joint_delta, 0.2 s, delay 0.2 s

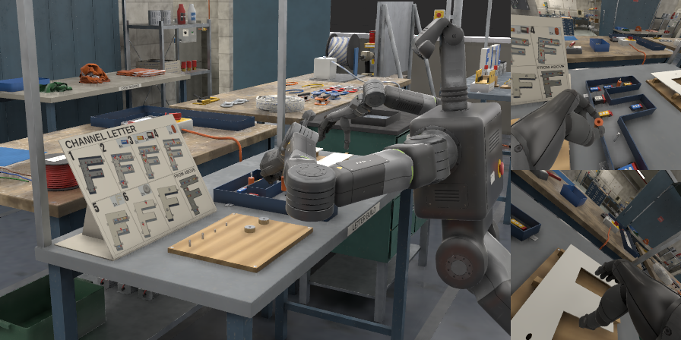R joints 73 79 -53 116 61 -69 42, 508 -385 99, 16 -3 -99, 98 -8 16, 86, tips 15 -4 124, 21 98 125, 4 97 125, -12 98 122, -28 98 106. L joints 87 66 -74 132 64 -51 88, 448 116 100, 1 -64 -77, -100 -2 0, 5, tips 15 -33 124, 16 -60 125, 7 -45 63, -10 -43 56, -22 -42 51. Torso joints 211. Base. Camera -293 1635 566, 46 -85 -25, -88 -48 1

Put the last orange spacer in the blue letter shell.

R516450497416586453396501t500500500i500500500m500500500r500500500l500500500 L482419493512440478547495t501488497i502510497m500500500r500500500l501500501
